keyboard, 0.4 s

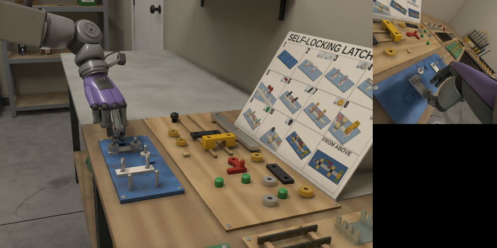R -155 325 791, 0 100 0, 58 0 -82, 26, tips 14 28 122, 24 68 123, 6 68 123, -8 28 65, -17 31 57. Base. Camera 376, 1 35 94, 100 -3 0

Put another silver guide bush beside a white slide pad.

> d77 r16 s27 z7 thumb 1 -1 0 ring -1 2 9 little 0 1 9
